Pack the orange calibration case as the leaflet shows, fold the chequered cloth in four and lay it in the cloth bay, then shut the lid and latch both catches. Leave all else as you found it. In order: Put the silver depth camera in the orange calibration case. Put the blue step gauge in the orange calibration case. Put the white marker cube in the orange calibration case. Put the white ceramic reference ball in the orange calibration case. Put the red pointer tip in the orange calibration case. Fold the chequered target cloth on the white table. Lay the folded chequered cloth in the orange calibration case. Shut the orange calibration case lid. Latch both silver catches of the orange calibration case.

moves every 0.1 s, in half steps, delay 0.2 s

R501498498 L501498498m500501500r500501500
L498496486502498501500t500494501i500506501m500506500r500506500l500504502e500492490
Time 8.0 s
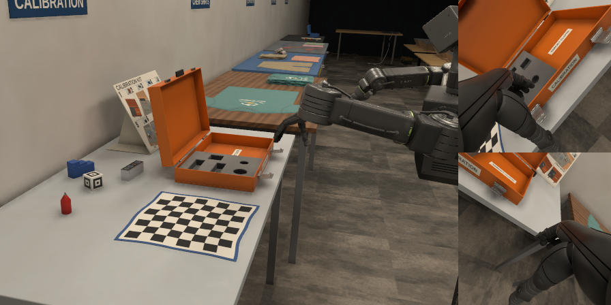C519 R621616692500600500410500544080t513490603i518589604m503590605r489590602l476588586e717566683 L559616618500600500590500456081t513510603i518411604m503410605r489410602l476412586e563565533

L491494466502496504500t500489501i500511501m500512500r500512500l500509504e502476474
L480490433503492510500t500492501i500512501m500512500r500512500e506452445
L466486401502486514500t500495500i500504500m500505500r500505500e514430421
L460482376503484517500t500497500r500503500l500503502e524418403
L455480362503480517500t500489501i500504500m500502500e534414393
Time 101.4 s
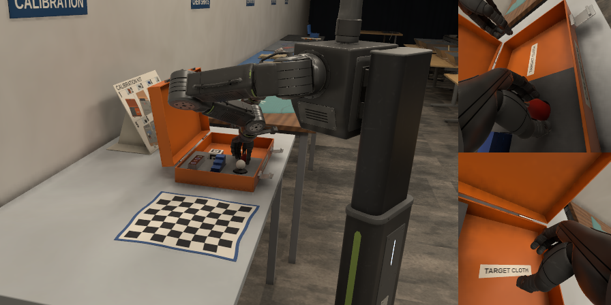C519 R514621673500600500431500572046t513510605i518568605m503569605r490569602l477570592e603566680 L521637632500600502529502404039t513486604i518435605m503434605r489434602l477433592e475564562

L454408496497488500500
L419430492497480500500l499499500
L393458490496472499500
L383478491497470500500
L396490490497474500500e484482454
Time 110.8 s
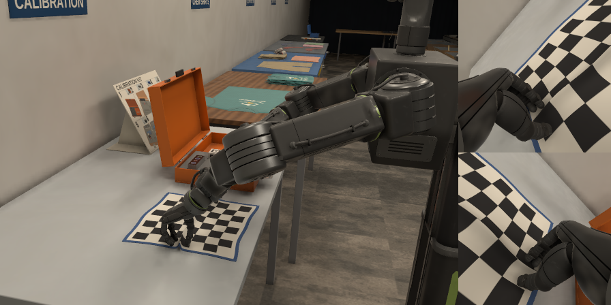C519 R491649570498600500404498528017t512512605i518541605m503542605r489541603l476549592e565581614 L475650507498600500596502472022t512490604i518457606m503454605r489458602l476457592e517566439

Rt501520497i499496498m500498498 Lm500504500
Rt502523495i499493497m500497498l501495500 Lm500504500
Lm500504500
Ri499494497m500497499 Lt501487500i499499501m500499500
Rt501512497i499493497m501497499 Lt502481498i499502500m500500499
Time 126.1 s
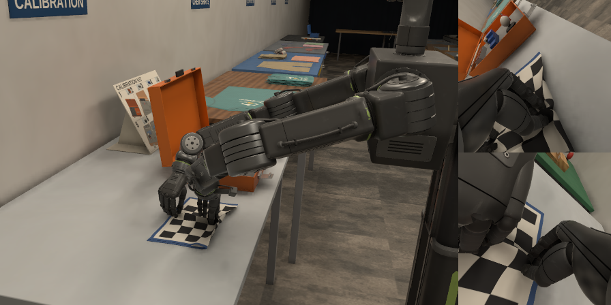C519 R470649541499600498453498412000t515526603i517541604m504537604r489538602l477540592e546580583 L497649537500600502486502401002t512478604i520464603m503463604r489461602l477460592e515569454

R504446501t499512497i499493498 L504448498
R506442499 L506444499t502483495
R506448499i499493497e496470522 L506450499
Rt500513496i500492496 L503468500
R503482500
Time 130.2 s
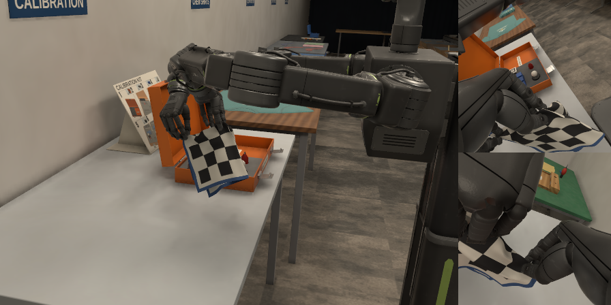C519 R477591545528596493454507412000t514527604i517541605m504538605r489538602l477540592e541550602 L501580540529595493486497401001t512477604i520464603m503463605r489461602l477460592e519535456

B506434500
B506430500
B507427500
B507426501
B507426501
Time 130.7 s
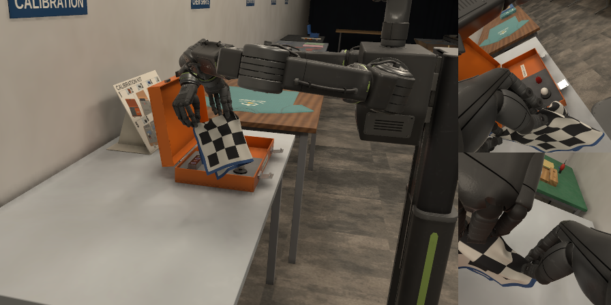C519 R482591579528596493454507411000t514527604i517541605m504538605r489538602l477540592e545550636 L506580574529596493486497401001t512477604i520464603m503463605r489461602l477460592e524535489

B506428500
B506431500
B506435500
B506439501
B505446500
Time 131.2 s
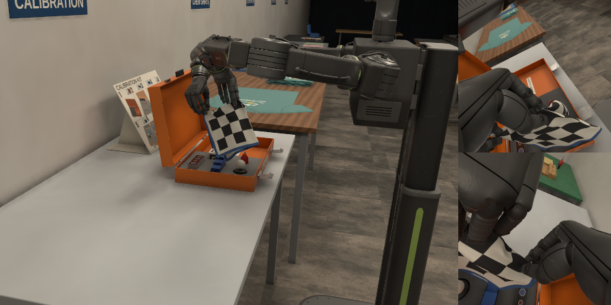C519 R487591615528596493454507411000t514527604i517541605m504538605r489538602l477540592e550550672 L511580610529596493486497401001t512477604i520464603m503463605r489461602l477460592e529535525

B504453500
B503461500
B502470501
B502479500
B501489500
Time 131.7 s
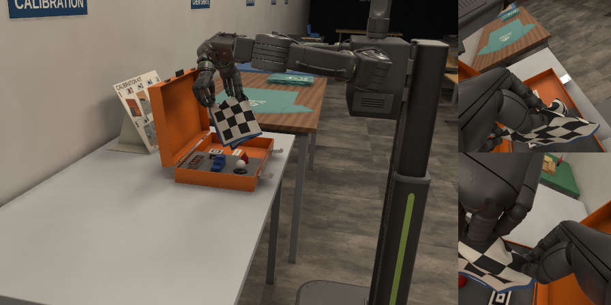C519 R490591638528596493454507411000t514527604i517541605m504538605r489538602l477540592e553550695 L514580633529595493486497401001t512477604i520464603m503463605r489461602l477460592e532535548

hold
hold
hold
hold
hold
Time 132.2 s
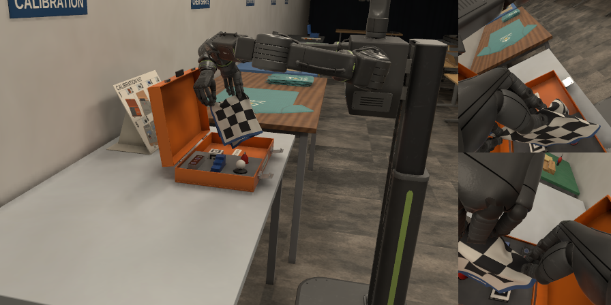C519 R490591640528596493454507411000t514527604i517541605m504538605r489538602l477540592e554550697 L514580635529595493486497401001t512477604i520464603m503463605r489461602l477460592e533535551

hold
hold
hold
hold
hold
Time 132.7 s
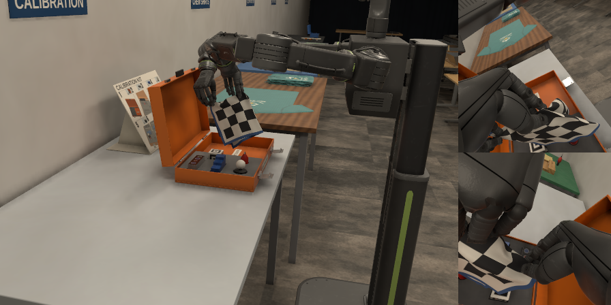C519 R490591640528596493454507411000t514527604i517541605m504538605r489538602l477540592e554550697 L514580635529595493486497401001t512477604i520464603m503463605r489461602l477460592e533535551

hold
hold
R503518502 L503518502
R504538505 L502542504
R504568508 L502574507
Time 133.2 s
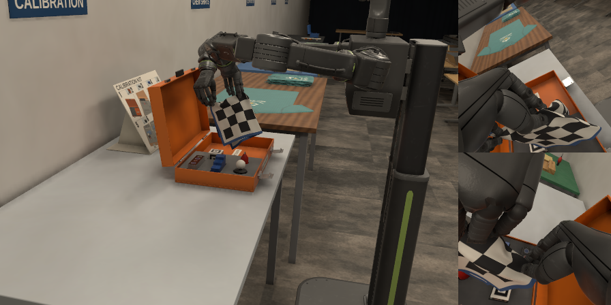C519 R490591640528596493454507411000t514527604i517541605m504538605r489538602l477540592e554550697 L514581635529596493486497401001t512477604i520464603m503463605r489461602l477460592e533536551

R503586512 L501598513e489544519
R506598522 L505608526499500502500
R508598536499498502500 L510606544496498502500
R514588555495496504500 L519590569495496504500
R520574574494494505500 L522572591492494504500
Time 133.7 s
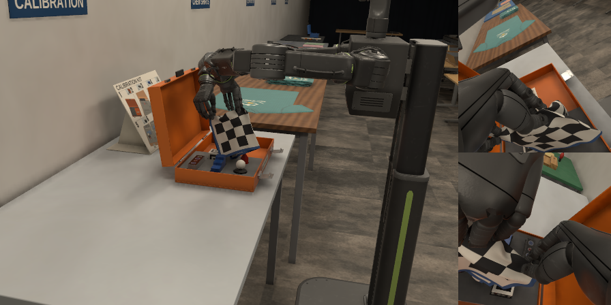C519 R490607643529596493455507411000t514527604i517541605m504538605r489538602l477540592e554559698 L515598638529595493486497401001t512477604i520464603m503463605r489461602l477460592e531543554

R524560589491492508500e529538559 L528556607491490506500e482512601
R526552599490490510500e531530563 L529550613490488507500e488504610
R528548603488488513500 L530548614487488511500
R528548603487488518500 L530552611488488513500
R528550603487488521500 L530558607488488516500
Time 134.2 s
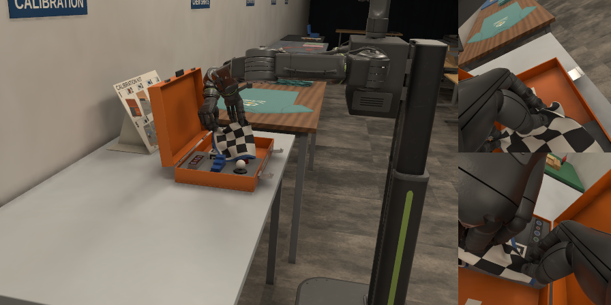C519 R494620659524596489459499409000t514527604i517541605m504538605r489538602l477540592e560567710 L519611657527596488492489401001t512477604i520464603m503463605r489461602l477460592e528546573

R528550600488490523500 L530564604489490519500
R526554596491494526500 L530570597490494520500e523516621
R525554591493500527500 L530576591492498524500e529528613
R523554584494506525500 L528576580493502522500e532548595
R521552575495510521500 L525574571496506522500e533570577
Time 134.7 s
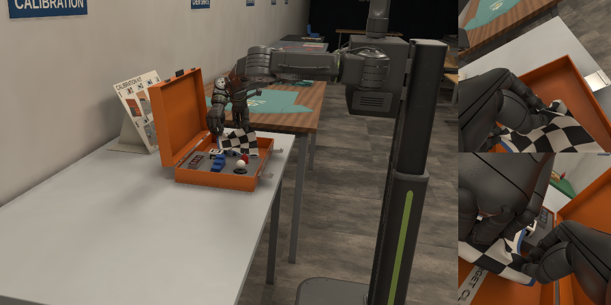C519 R498630679509598482466486407000t514527604i517541605m504538605r489538602l477540592e571574722 L524624677517597481499481402001t512477604i520464603m503463605r489461602l477460592e530549596

R519548569496512519500 L522572558496512519500e536582566
R516546562497514518500 L519570549496516519500e540586557
R514542555498516516500 L515566541497516518500e541580552
R513536547498514513500 L515556533497516515500e541572545
R512526531498510509500t499509497i500496498m499501499r500504500l498505501 L510538520t502487497i498501499m500498500r500496501l499497501
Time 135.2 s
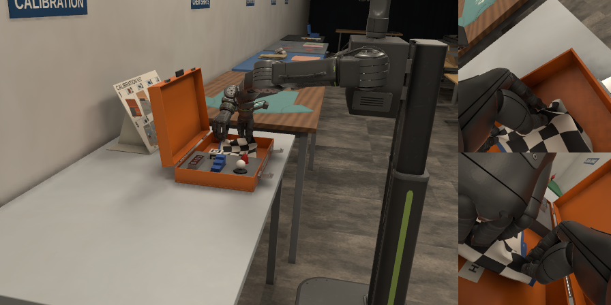C519 R501640693495598479461478411000t514527604i517541605m504538605r489538602l477540592e580580729 L527638689503597477494477403001t512477604i520464603m503463605r489461602l477460592e537563609

Rt499502499i501506500m499510501r500509500l498511500 L506520509t501494499i499492502m500490501r500491501l498489501
Rt498497501i501511501m499515501r500515500l499514500 Lt501499500i500482503m500484501r499484501l499483501
R501500498t498495501i500513500m500514500r500510500 Lt501500500i500483502m500486500r500490500l501488499
Ri500510500r500507500l501506499 Li499484500m500490500r501493499l501493499
Ri500505500r500505500l501504499 Li498493499m500496500r501497499l501498499
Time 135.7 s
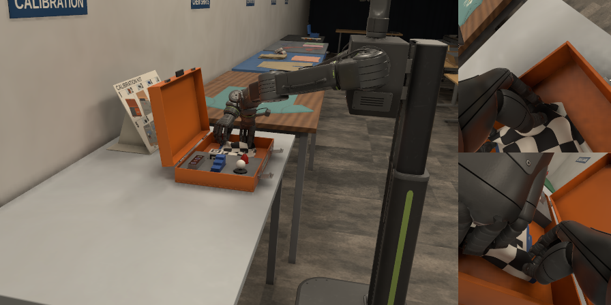C519 R502644697490597478458476412012t513526605i518550606m503551606r489550602l476553592e584583730 L528644692498597476490475404012t513474604i519451606m503449605r488448603l476446593e541569612

Ri500501500 Li499498499
Li500502500
hold
R501496498t500498500i500502500m500502500r500502500l500502500 L503496500t500502500i500499500m500498500r500498500l500498500
R503482502 L504482505
R506462509m500502500r500502500l500503500 L506462512t500503500i500498500m500498500r500497500l500497500e502494504
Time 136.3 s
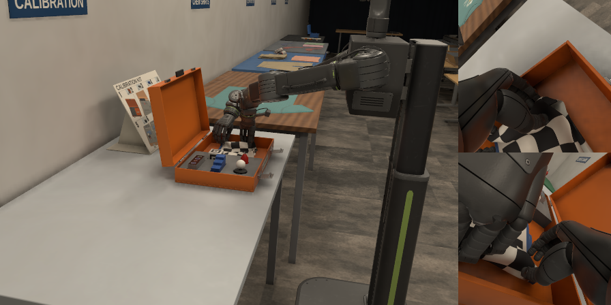C519 R502644697490597478458476412019t512523605i518555605m503555605r489556602l477557591e584582730 L528644692498597476490476404018t513476604i518445606m503445605r489445602l477443592e541569612

R507438515t500498500i500503500m500503500r500503500l500503500 L507432515t500503500i500497500m500496500r500497500l500497500e497492498
R507416515t500498500i500502500m500502500r500502500 L508408513e492488491
R504392508500502500500 L504386501502498501500e480474480
R502374497500504500500t500498500i500502500m500502500r500502500l500502500 L502372487504494501500t500502500i500498500m500498500r500498500l500498500e471462459
R497364483501512498500t500493500i500507500m500507500r500507500l500507500 L502380457510484503500t500507500i500493500m500493500r500493500l500493500e456454425
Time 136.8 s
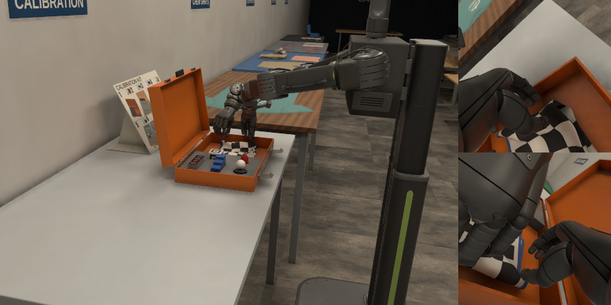C519 R502632699490597478458476413025t512521605i518558605m503558605r489559602l477560591e586577735 L529631695498597476490476403026t513480604i518442605m503441605r489441602l477440592e539567611

R491362471501520498500t500487500i500512500m500512500r500511500l500512500 L503398428518474503500t500507500m500494500e448458392
R486366458502530497500t500483500i500516500m500516500r500515500l501513500 L506424405525466503500l500495500
R482372450502540497500t500485500i500514500m500514500r500514500l501511499e497430518 L508444394528462503500
R480376443504546495500e490426510 L510456388529460501500
R478378442502548497500l500504498e485422504 L513464388529458501500
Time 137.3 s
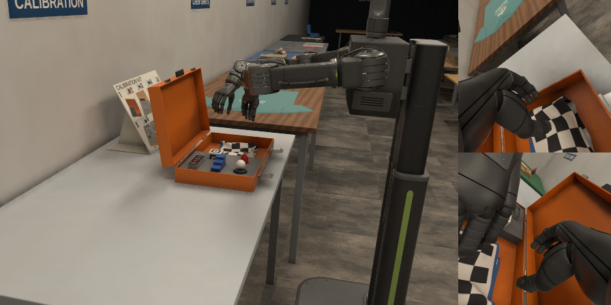C519 R500607695488598482445478419058t512504605i518575606m503575605r489575603l477576591e588565741 L529613683498599487507487401039t513486604i518435605m503435605r489434602l477432592e530559591

R478380442502548497500 L511470387528458503500
R480380440502548497500 L510476386526458505500t500503500i500498500m500497500r500497500l500498500
R480380440504548495500 L505488385525458506500t500508500i500492500m500492500r500492500l500492500
R478380439504550495500 L501500381526456509500t500510500i500490500m500490500r500490500l500491499
R472382440502550497500l499503499 L497512379524456511500
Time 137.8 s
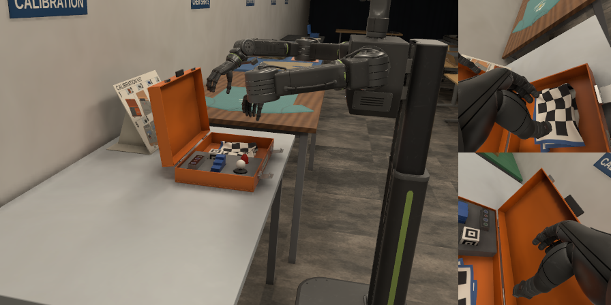C519 R496584684486598489422482440066t512500605i518578605m503579605r489579602l478577591e584550740 L530607662496600505534507406045t513489604i518432605m503432605r489431602l477429592e530561563

R462388440502550497500 L494522376523456512500l500498499
R442402440503546500500e433430426 L493528378521456513500
R418422442502544501500 L493532378519456514500e575536384
R393450446501538506500 L492532380518456516500e581528391
R378476453500532507500 L491530384518458516500
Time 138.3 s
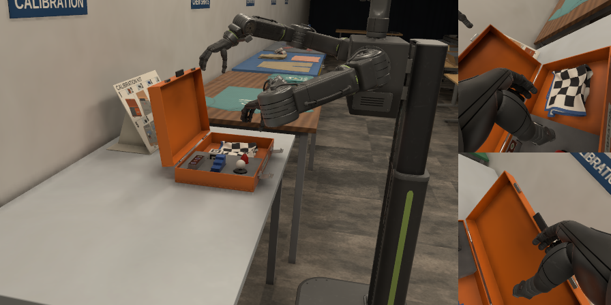C519 R486563673486599495407485468066t512500605i518578605m503579605r489579602l477580590e572536729 L528610639484597518559524423060t513497604i518424605m503424605r489424602l478426592e541570538

R372496458498526509500 L494526401516464512500
R374504462498520509500 L497520423513472509500
R394508469498516509500 L500512453508482506500
R417508478500512507500
R449506488
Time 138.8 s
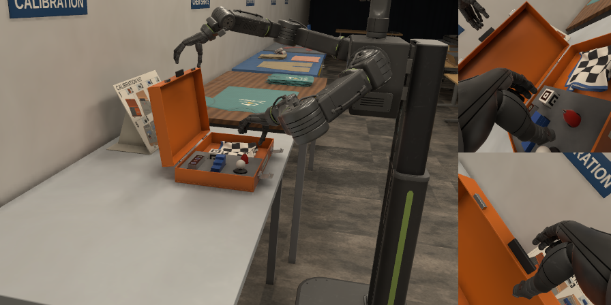C519 R462560664482598497403482485066t512500605i518579605m503579605r489579602l477580590e558534706 L526615621471593523572537442060t513497604i518424605m503424605r489424602l478426592e555573522

hold
hold
R500502503500502503500
hold
R503500502
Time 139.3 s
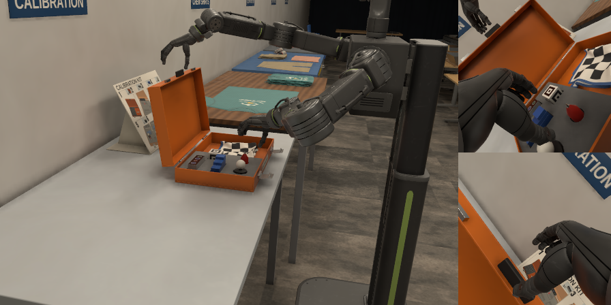C519 R455561663480598498403480488066t512500605i518579605m503579605r489579602l477580590e555535698 L526615620471593523573538443060t513497604i518424605m503424605r489424602l478426592e556573521

hold
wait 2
R505498504
L500498503
hold
hold
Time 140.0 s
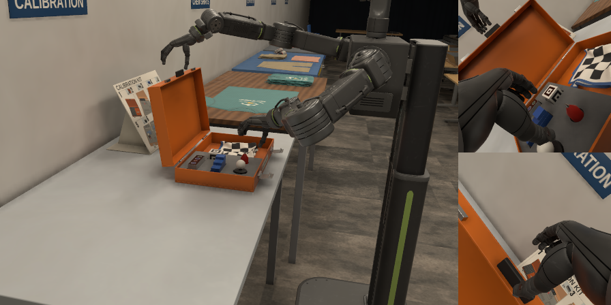C519 R455561663479598498403479488066t512500605i518579605m503579605r489579602l477580590e555535698 L526615620471593523573538443060t513497604i518424605m503424605r489424602l478426592e556573521

hold
hold
R506520502500500497500 L506502499504498505500t500503500i500497500m500497500r500497500l499494498
R509540502 L508506496506496512500
R513568499500500493500 L510510493512494521500
R520580497500498493500e499532514 L511512488519492529500
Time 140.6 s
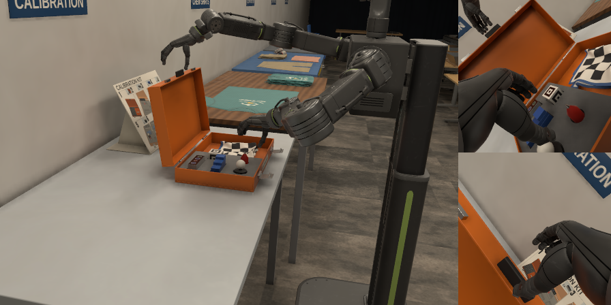C519 R456564663480598498403480488066t512500605i518579605m503579605r489579602l477580590e555536699 L526615620469592524573540444064t513499604i518422605m503422605r489422602l477422591e556574521

R545564486e512522538 L515516486522490534500
R575536479500496500500e523502564 L517518483525488536500
R604510470498494506500 L519520484526488539500
R622498466496492512500 L525524483526488539500t500503500i500497500m500498500r500497500l500498499
R634498467497492518500i500497500 L545538479524488538500t500508500i500495501m500492500r500493500l500494497e542546504
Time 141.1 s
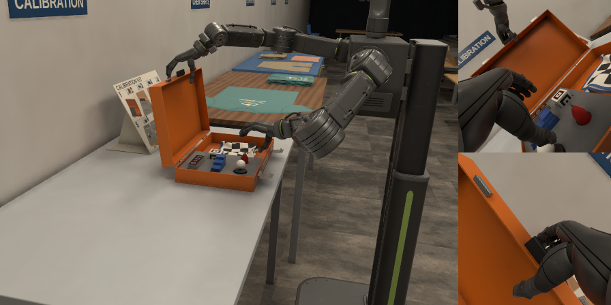C519 R464574660482598498403482487067t512500605i517581605m503579605r489579602l477580590e558539708 L527618617449579534565561456066t513500604i518422605m503421605r489421602l477420590e564581518

R638504468495492524500 L566554474522488534500t500510499i500491499m500489500r500489500l500493497
R640516469494492528500i500497500 L589570471519490529500i500493499r500492500l500494497
R643528468492492531500 L597576470513492522500e574560505
R641542470493492532500i501498501 L589566474508494516500i500497499e578554503
R637552472493494532500i500500501 L570552479504494511500e572542501
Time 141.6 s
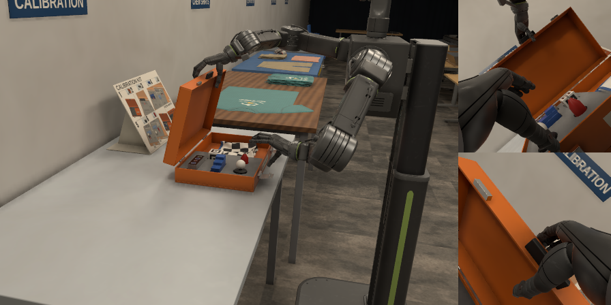C519 R490576654466594494408465483066t512500605i517578605m503579605r489579602l477580590e567541725 L538628612430560539553580470081t513510603i518412605m503410605r489410602l477413586e574591519

R632564473492496531500i500501500 L544532488504496505500e546526502
R625574475492498531500 L522518494
R618584478492498531500t500501500 L508506499502500501500
R611590480492498531500e528608503 L503502500
R603594482492498531500e537622497
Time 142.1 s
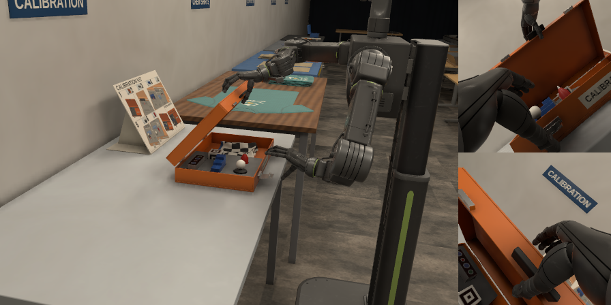C519 R514588648447584489418445482067t513499605i518578605m503579605r489579602l477580590e574557731 L547634610427556539550583474081t513510603i518411604m503410605r489410602l477413586e583596519

R593594482493500530500t500501500e555642493
R581594485493500527500t500502500e573648492
R571594488494500525500e589640491
R560592492495500524500e596622488
R552590494496500522500e597604487
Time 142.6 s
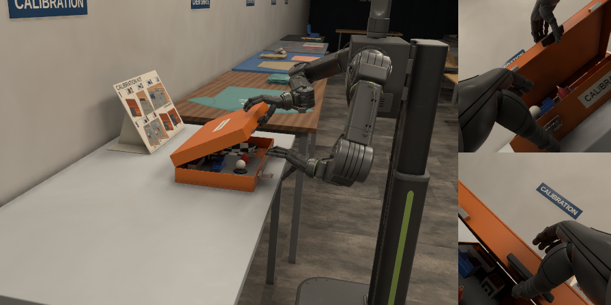C519 R531606645431571485430430485067t513499604i518578605m503579605r489579602l477580590e584583730 L547635610427556539549583474081t513510603i518411604m503410605r489410602l477413586e583596519

R541582495496500519500t499502500e588584485
R532574497497500518500e578568485
R527566497497500515500t499503500e566552484
R521556498498500513500e548538486
R516546499
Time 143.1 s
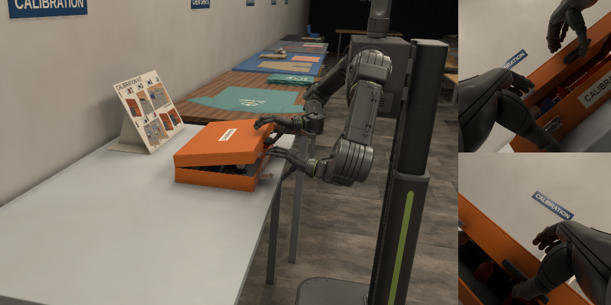C519 R538622644422561484440421488067t513499604i518578605m503579605r489579602l477580590e601600727 L547635610427556539549583474081t513510603i518411604m503410605r489410602l477413586e583596519

R510534500498498506500
R504524501t499503500
R503518500
R502514501500500500500t499504501
R502512501
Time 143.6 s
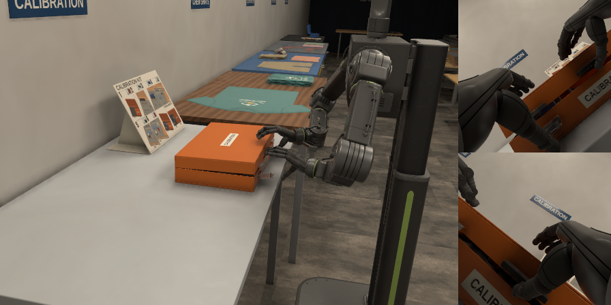C519 R540629643420557482444418488066t513499604i518578605m503579605r489579602l477580590e605603726 L547635610427556539549583474081t513510603i518411604m503410605r489410602l477413586e583596519

R502512501
R503510500
R506512499
R511512498t499500500i500503500m500503500r500503500l500502499
R526512502500502500500t500491499i500507500m500509500r500508500l500506497e524512498
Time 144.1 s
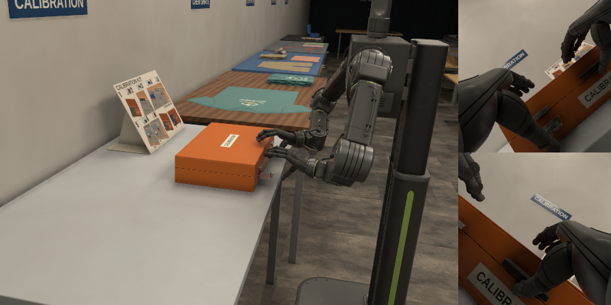C519 R540631643420557482444418488064t512502605i518578605m503579605r489579602l477580590e605604725 L547635610427556539549583474081t513510603i518411604m503410605r489410602l477413586e583596519

R544508505500504503500t501488498i500507500m500511500r500511500l500507497e547518500
R569504518500508503500t501489499i500505500m500508500l500506497e582520506
R587500537500510503500i500504499l500504498e611512515
R586502569500514503500e612490533
R576504599500516503500t500499500e609468548
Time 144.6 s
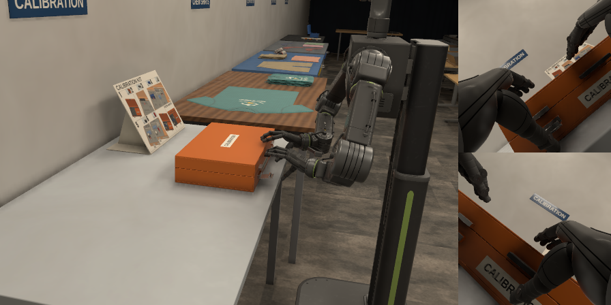C519 R549633645419557485444418490080t513490603i518587605m503590605r489590602l477587586e616607726 L547635609427556539549583474081t513510603i518411604m503410605r489410602l477413586e583596519

R559508623500518503500e592448558
R545508630499518502500e584438557
R535506615499516502500e563442549
R527504592500512500500
R517502557502508501500
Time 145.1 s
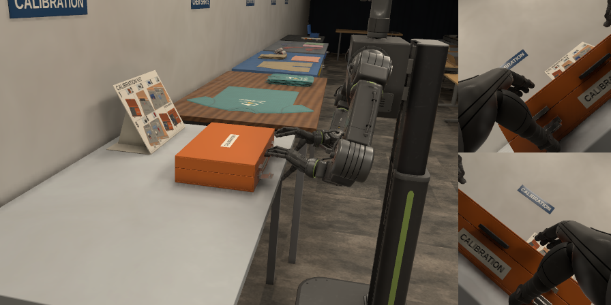C519 R560634667418556494444417496080t513489603i518588604m503590605r489590602l477588586e634598736 L547635610427556539549583474081t513510603i518411604m503410605r489410602l477413586e583596519

hold
hold
R502500504
hold
hold
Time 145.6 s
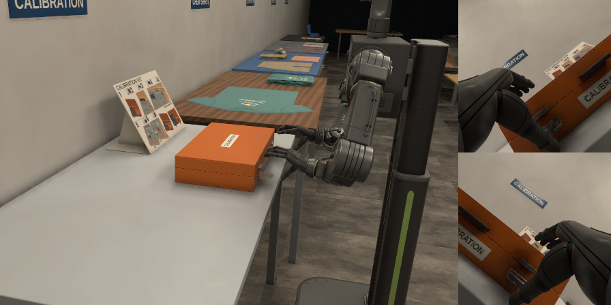C519 R562634674417556497444417498080t513489603i518588604m503590605r489590602l477588586e637594739 L547635610427556539549583474081t513510603i518411604m503410605r489410602l477413586e583596519

hold
hold
R500500497 L501500498
R498500496 L500500497
hold
R498500499
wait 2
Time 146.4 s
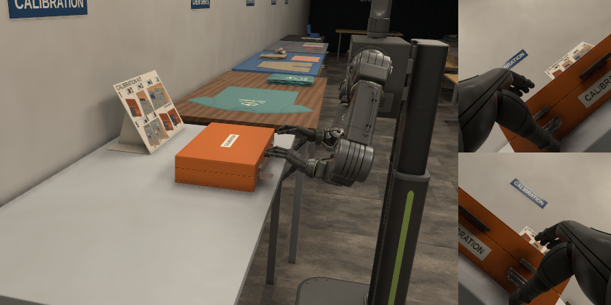C519 R562635674417556497444417498080t513489603i518588604m503590605r489590602l477588586e637595738 L547635609427556539549583474081t513510603i518411604m503410605r489410602l477413586e583596519

hold
R483504503 L482504504e502504504
R464508508 L464508508e502508507
R449504512 L449506512498500499500e498508509
R446494512500502497500 L446496512e490502507
R453474510499502492500 L453476510496500492500
R465458507499500487500 L464458508494500488500
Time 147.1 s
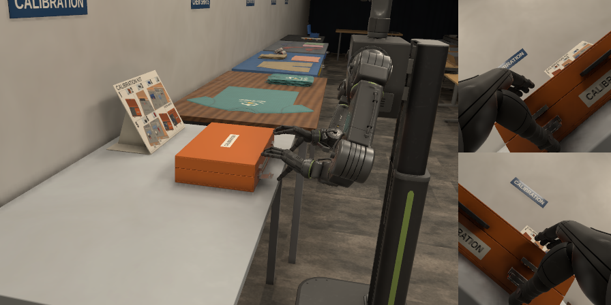C519 R556636675417556497444417498080t513489603i518588604m503590605r489590602l477588586e634595738 L542636611427556539550583473081t513510603i518411604m503410605r489410602l477412586e583597520

R468450506500500483500 L468448509493500485500
R466452505500500483500 L467450511493500485500
R466460505501500486500t500502501 L468460509492500487500
R472470504501500488500 L471472509493500490500t500498501
R480482503t500503501 L481482506
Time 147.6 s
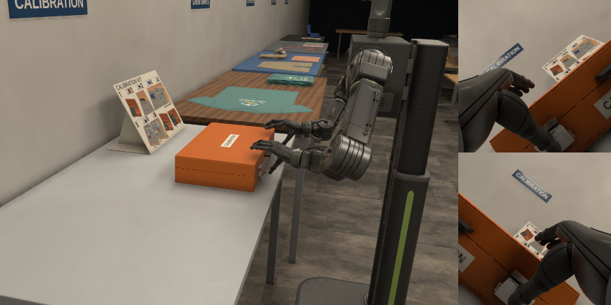C519 R549629677423563497437423498080t513488603i518588604m503590605r489590602l477588586e631591741 L534629613432563536556577470081t513512603i518411604m503410605r489410602l477412586e579593518

R494490501501500496500 L493490502
R512492497t500501500 L514492498
R534490495t500499500 L533490489t500501500
R560486502 L554486470
R580486517 L565486449
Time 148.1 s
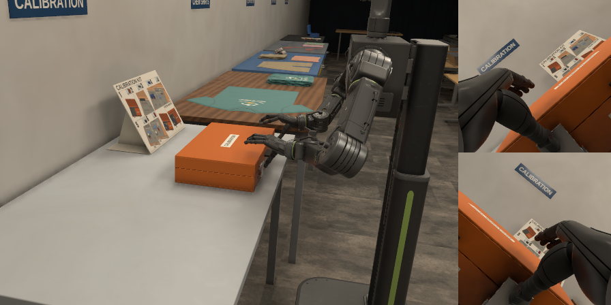C519 R547626677426567498433426498080t513491604i518588604m503590605r489590602l477588586e631590742 L532626613434567534559574468081t513510603i518411604m503410605r489410602l477412586e578592518

R582488548 L551490421
R569494578 L528494399
R555500600 L505500385
R545502608 L495502382
R537502595 L492502400
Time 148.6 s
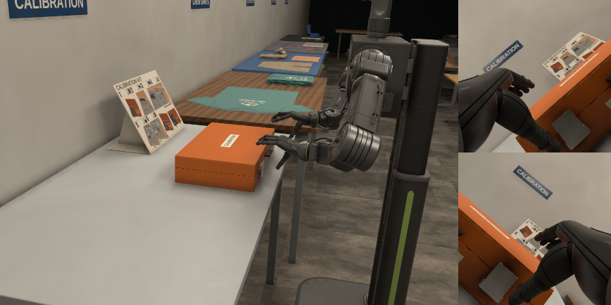C519 R560624685426567498433426498080t513490603i518588604m503590605r489590602l477588586e639576748 L541624601434567534559574468081t513511603i518411604m503410605r489410602l477412586e584579508

R528502573 L493502422
R518500546500500500500 L497500453
L499500474
hold
hold
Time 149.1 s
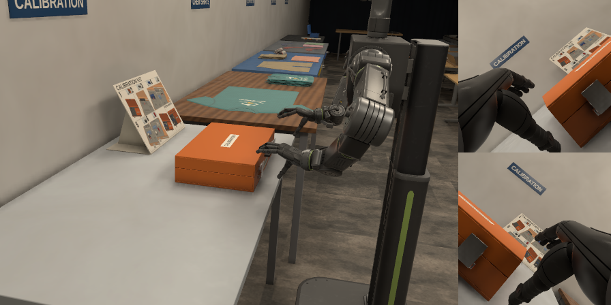C519 R566624700426567497433426498080t513490603i518588604m503590605r489590602l477588586e642563752 L539624584434567535559574468081t513511603i518411604m503410605r489410602l477412586e585565503

hold
hold
hold
hold
hold
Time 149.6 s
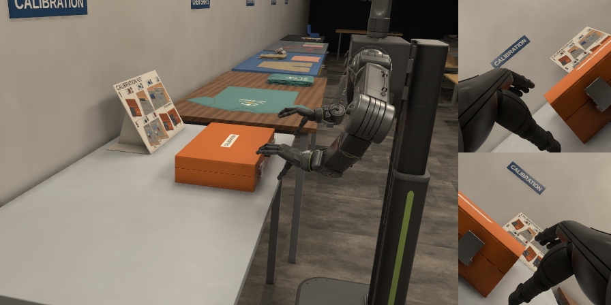C519 R566624701426567497433426498080t513490603i518588604m503590605r489590602l477588586e642562752 L539624583434567534559574468081t513511603i518411604m503410605r489410602l477412586e585565502

hold
hold
hold
hold
hold
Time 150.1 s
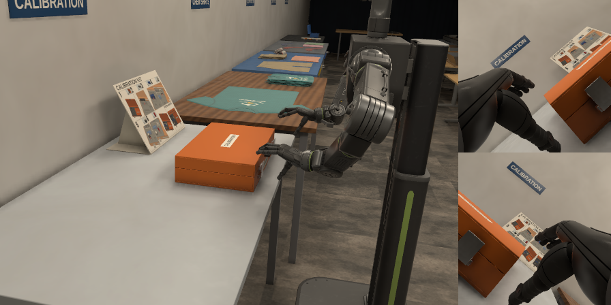C519 R566624701426567497433426498080t513490603i518588604m503590605r489590602l477588586e642562752 L539624583434567534559574468081t513511603i518411604m503410605r489410602l477412586e585565502

done
